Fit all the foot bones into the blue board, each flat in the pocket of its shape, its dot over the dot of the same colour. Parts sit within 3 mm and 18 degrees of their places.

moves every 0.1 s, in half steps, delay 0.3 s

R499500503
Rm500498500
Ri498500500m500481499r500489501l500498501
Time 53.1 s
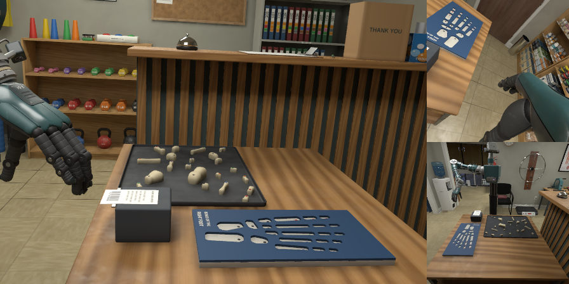C515 R444554386501600500599499490096t515488623i521606624m504606625r487607622l472604602e361461349

Ri496500500m500456485r500458494l502476507
Ri495500500m502445462r502437467l506446496
Rm502460457r503450448l507439468
Ri498500500m502483470l505462455
Rl501489465
Rm500499494l500500486
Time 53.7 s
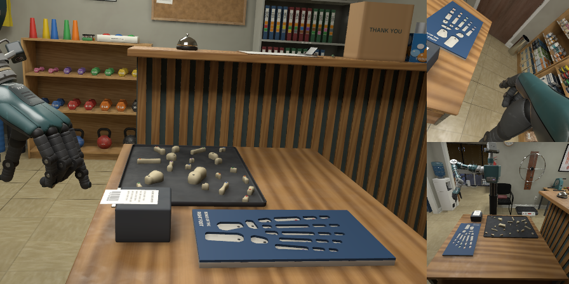C515 R444554386501600500599499490073t515488623i516605624m505547591r489543590l477549597e361461349

R499498503i500499500m500500495r500501495l500502494
R499486503t500506501i500494501
R500468504t500511501i500489501
R500466504t500512501i500486501
Rt500513500i500486500
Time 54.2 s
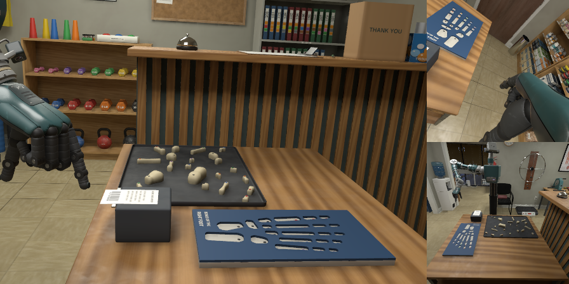C515 R444553386501600500599499490069t515489623i516603624m506544575r490540567l478539560e361460349

Rt500512500i500487500
R498500501t500513500i500487500
Rt500513500i500488500
Rt500511500i500495500
Rt500509500i500495500
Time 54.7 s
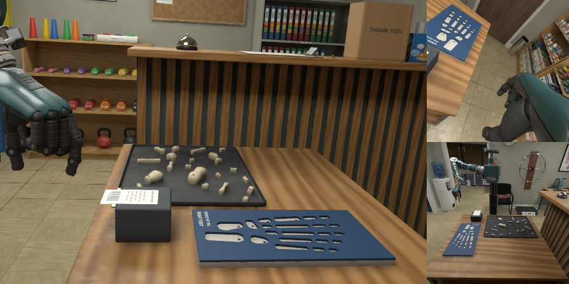C515 R444549386501600500599499490038t515509624i516581625m506544574r490540566l479540560e361455350

Rt500501500i500496500 B500500501
Rt501510498i501484497m500500498r500500498l500500498 B500499505
Rt500502500i499499500m501500500r500500499l500499500 B499497512
Rt500510498i500493498m500500499r500500499l500500499 B499495519
Rt499497501i499507501m500500501r500500501l501500501 B498493525
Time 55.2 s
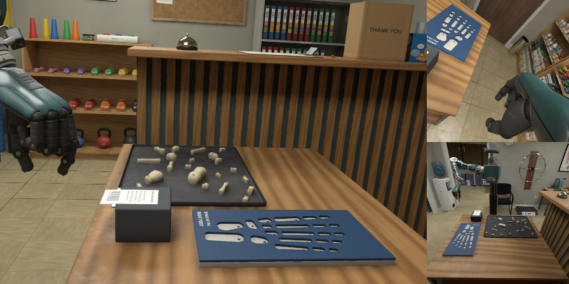C515 R444549386501600500599499490019t515522624i516569625m506544574r490540566l478540559e362455350

B498492530
B498491536
B498490542
B497488547
B497487553
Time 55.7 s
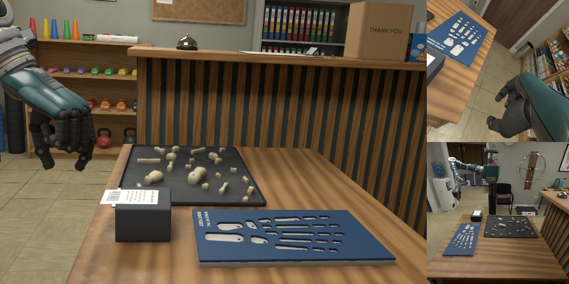C515 R451549392501600500600499499019t515523624i515571625m506543574r490540566l479539560e372455349

B497485558
B497484562
B497483566
B497482571
B496481575
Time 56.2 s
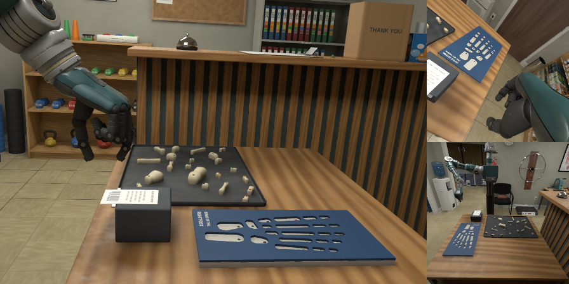C515 R463549408501600500598499519020t515522624i515572625m506543574r490540566l479539560e394455349

B496480578
B496480580
B496479583
B496478585
B496477587
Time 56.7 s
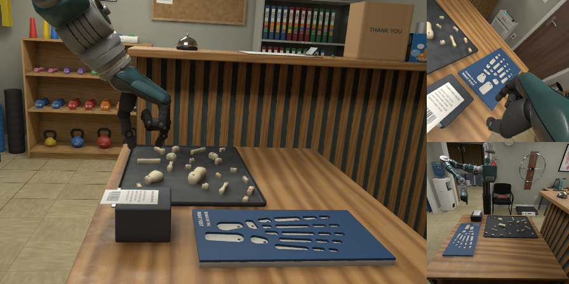C515 R475549432501600500589499545020t515522624i515572625m506543574r490540566l479539560e424455357

B496477588
B496478589
B496478589
B496478589
B496477589
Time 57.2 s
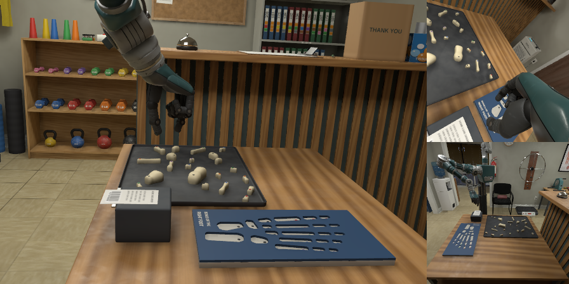C515 R480549462501600500571499571020t515522624i515572625m506543574r490540566l479539560e455455376

B496477588
B496478586
B496479584
B496479581
B496480579
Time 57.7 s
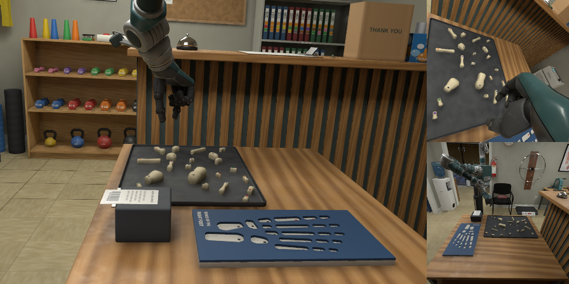C515 R474549494500600500545499589020t515522624i515572625m506543574r490540566l479539560e478455404

B497481576
B497482572
B497483568
B496484564
B497485560
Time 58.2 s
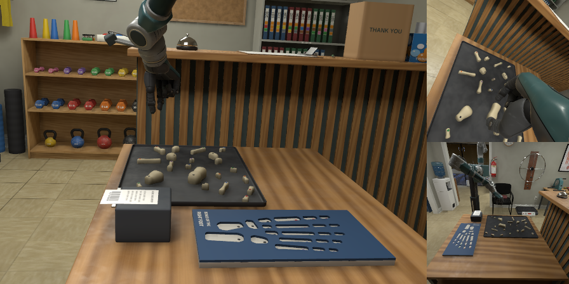C515 R462549519500600501518499598020t515522624i515572625m506543574r490540566l479539560e491455433

B497486554
B497487549
B497489544
B498490539
B498492532
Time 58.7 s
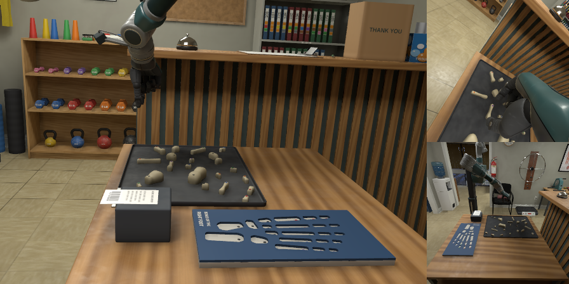C515 R447549535500600501495499600020t515522624i515572625m506543574r490540566l479539560e494455457

B498493526
B499495520
B500496515
B500498508
hold
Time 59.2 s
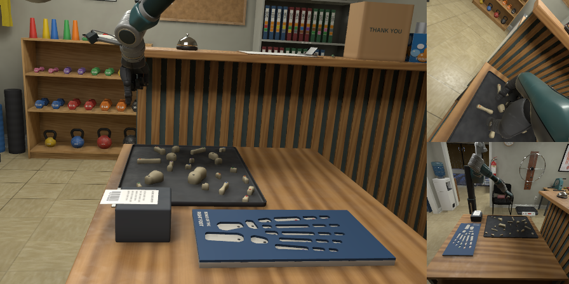C515 R439549541500600501486499599020t515522624i515572625m506543574r490540566l479539560e494455470

hold
hold
R499498503
R503492512504500498500
R510484524509500496500e505508491
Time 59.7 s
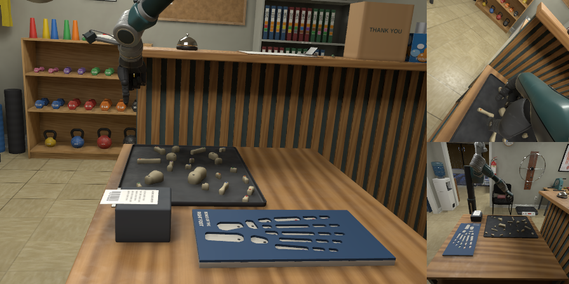C515 R438549542500600501484499599020t515522624i515572625m506543574r490540566l479539560e494455471

R516472539514500497500e509516485
R524462553517502495500e512520482
R533450564523502493500e510524483
R541440574527504491500e510530483
R550426581530506490500e510536483
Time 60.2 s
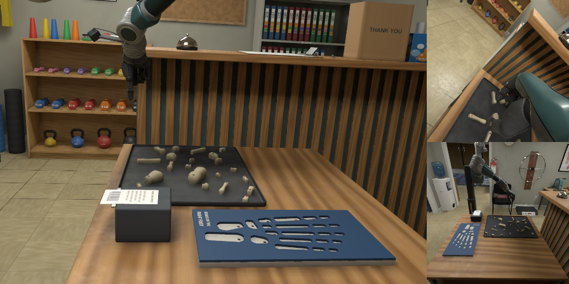C515 R442543551502600509485491598020t515522624i515572625m506543574r490540566l479539560e495458469

R561414586532506489500e510544483
R574400587536508488500e511552480
R586392584536512488500e508558488
R596384578536516488500e506564489
R609380568536520488500e502572499
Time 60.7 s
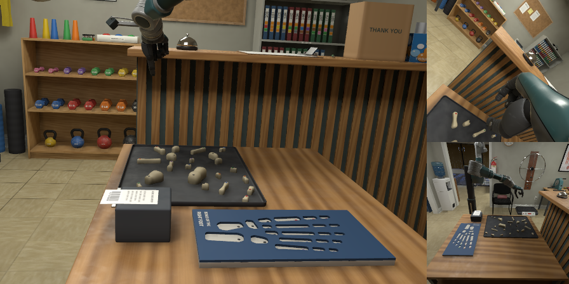C515 R457523573512593535488466593020t515522624i515572625m506543574r490540566l479539560e498467465

R618378556534522488500e498574505
R628386543530526490500e492578516
R633394530527526493500e486576525
R635410519523528497500e480572536
R634430511517528500500e472572548
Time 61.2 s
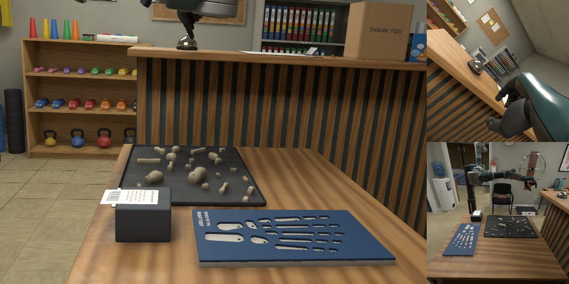C515 R488492591529577557499441581020t515522624i515572625m506543574r490540566l479539560e498484465

R625452505512524504500e464568560
R611478507507520506500e457560569
R591500513502516510500e450546579
R565522523497510514500e442534586
R536534535493504516500e435520591
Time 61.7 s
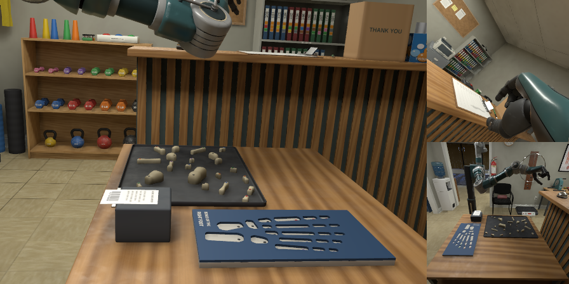C515 R523476594540570559517431571020t515522624i515572625m506543574r490540566l479539560e491501478

R507538549493496516500e431506595
R487526553493496516500e426490595
R482504546498504516500e425476591
R489482526500516517500e430466578
R500474504501524519500e436462565
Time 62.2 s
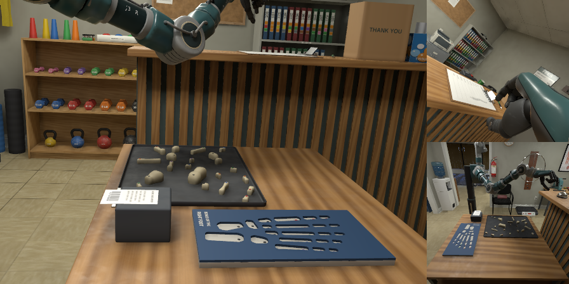C515 R531484605529579554528439574020t515522624i515572625m506543574r490540566l479539560e474505501

R510480487500528522500e444462553
R512500482497528525500e451462544
R511522480493528526500e456466535
R508544482491526525500e462472528
R500562483487522527500e461476522
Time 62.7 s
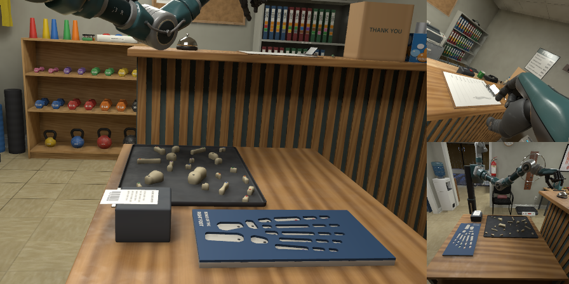C515 R531482608523584549552447567020t515522624i515572625m506543574r490540566l479539560e457497518

R491572484485518528500e464476519
R480574487485516526500e469478519
R472572490484514524500e469480515
R463568493483510522500e477480513
R460560497483506518500e480482510
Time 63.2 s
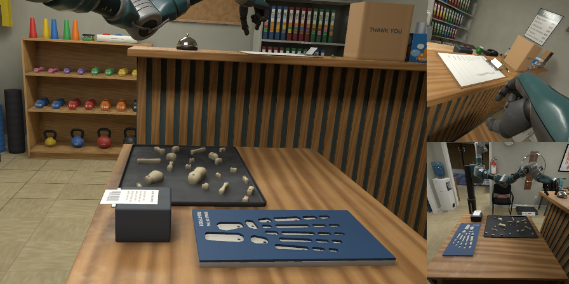C515 R529498605508593537573469561020t515522624i515572625m506543574r490540566l479539560e446491524

R458554498484504515500e484486509
R459544499486502514500e487484505
R461538499488502513500e491484506
R463530500489500511500e495484504
R470522499490500508500e497492499
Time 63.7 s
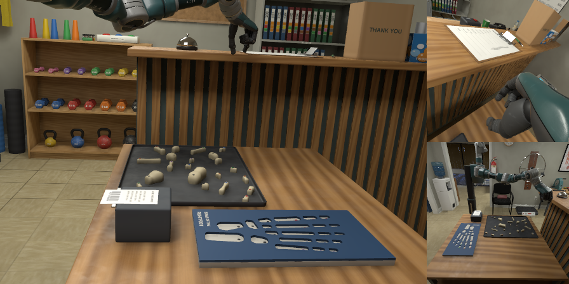C515 R519515604494597524579490560020t515522624i515572625m506543574r490540566l479539560e439487527

R478514498493500505500e502494499
R484510498e502500499
R490504497498500501500e506500498
R496500495e510496498
Re512496497
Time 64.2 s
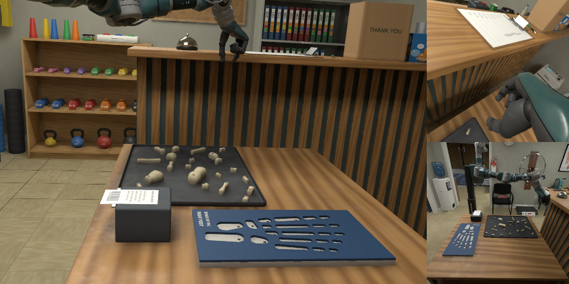C515 R512521605488598517580500560020t515522624i515572625m506543574r490540566l479539560e435485528

hold
hold
R497500497
R497506497e510508498
R498514494e510518498
R498522494e510528498
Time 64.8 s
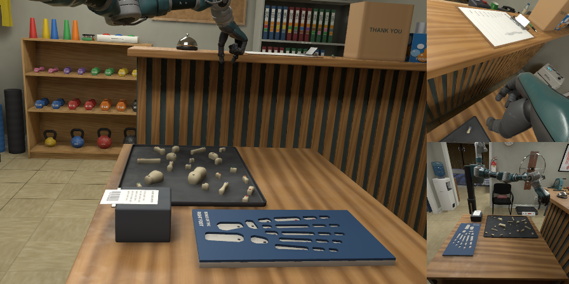C515 R512521605488598516580500560020t515522624i515572625m506543574r490540566l479539560e435485528

R498530496e512532497
R497540497e510540498
R497546497e509546496
R497550497e509548496
R498542496e510542498
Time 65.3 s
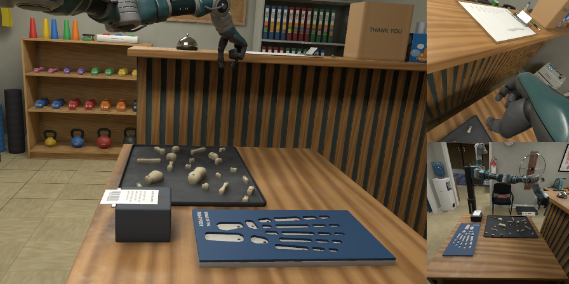C515 R512527605488598516580500560020t515522624i515572625m506543574r490540566l479539560e435492528

R498542494e510542498
R498532494e510538498
R497534497e510536498
R497536497e510538498
R497536497e510538498
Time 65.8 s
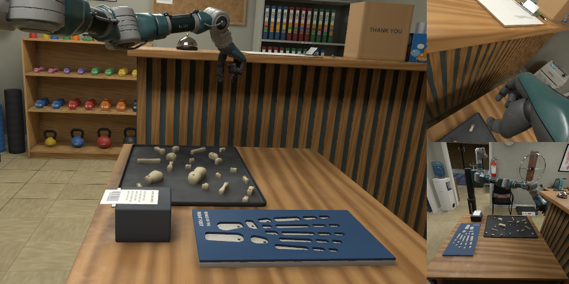C515 R512540605487598516580500560020t515522624i515572625m506543574r490540566l479539560e435504528

R498534496e510538498
R498540496e510542498
R498544496e510546498
R498544496e510548498
R497544497e508548499
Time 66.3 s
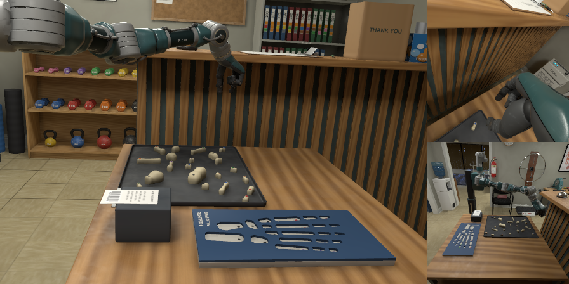C515 R512549605488598516580500560020t515522624i515572625m506543574r490540566l479539560e435514528

R497544497e507548497
R497544497e508546499
R498544496e510546498
R498544496e510548498
R498546496e509548496
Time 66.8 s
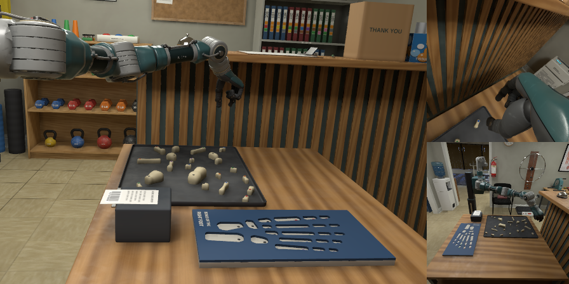C515 R512562605488598516580500560020t515522624i515572625m506543574r490540566l479539560e435526528

R497540497e507540497
R498530496e508534499
R497534497e508538499
R498540496e508544499
R497544497e508546499
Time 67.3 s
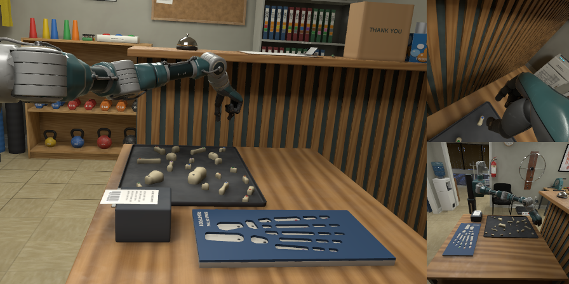C515 R512573605488598516580500560020t515522624i515572625m506543574r490540566l479539560e435537528

R498542496e507546497
R498542496e507544497
R498540496e508542499
R497536497e508542499
R497526497e508538499
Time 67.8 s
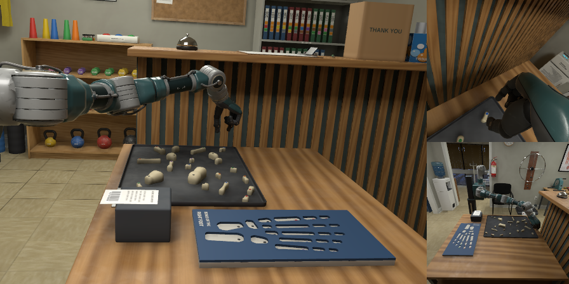C515 R512584605488598516580500560020t515522624i515572625m506543574r490540566l479539560e435549528

R497518497e508526499
R498510496
hold
hold
hold
